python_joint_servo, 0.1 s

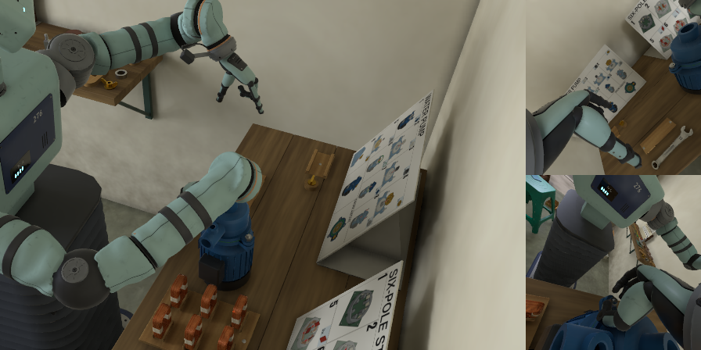R joints 85 32 -51 75 160 -127 -34, 464 -27 160, 0 1 -100, -82 58 0, 10, tips 17 23 90, 15 55 91, 5 36 63. L joints 69 70 -23 119 115 -121 89, 481 235 269, 0 0 -100, -99 14 0, 60, tips 13 11 103, 12 -89 104, 5 -36 62. Torso joints 230. Base. Camera 702 -716 938, -12 74 -67, 97 23 8
right.servo_j([1.489, 0.552, -0.890, 1.304, 2.789, -2.214, -0.596])
right.gripper.move(0.010)
right.move_thumb(0.017, 0.023, 0.090)
right.move_index(0.015, 0.055, 0.091)
right.move_middle(0.005, 0.036, 0.063)
left.servo_j([1.209, 1.224, -0.400, 2.077, 2.014, -2.113, 1.559])
left.gripper.move(0.060)
left.move_thumb(0.013, 0.011, 0.103)
left.move_index(0.012, -0.089, 0.104)
left.move_middle(0.005, -0.036, 0.062)
torso.move(0.230)
base.move(0.000, 0.000, 0.000)

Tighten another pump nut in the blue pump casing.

right.servo_j([1.498, 0.487, -0.865, 1.227, 2.855, -2.374, -0.577])
right.gripper.move(0.011)
right.move_thumb(0.014, 0.023, 0.090)
right.move_index(0.014, 0.055, 0.091)
right.move_middle(0.005, 0.036, 0.062)
left.servo_j([1.201, 1.219, -0.396, 2.068, 2.007, -2.110, 1.547])
left.move_thumb(0.012, 0.010, 0.104)
left.move_middle(0.005, -0.037, 0.062)
